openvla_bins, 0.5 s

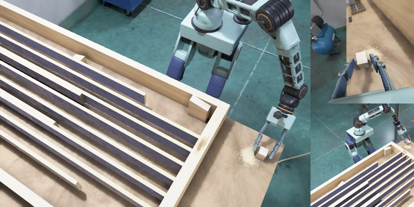R 460 197 1189, -37 90 22, -86 -42 30, 56. Camera 1146, -2 -56 -83

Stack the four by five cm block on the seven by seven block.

125 133 129 128 128 128 36
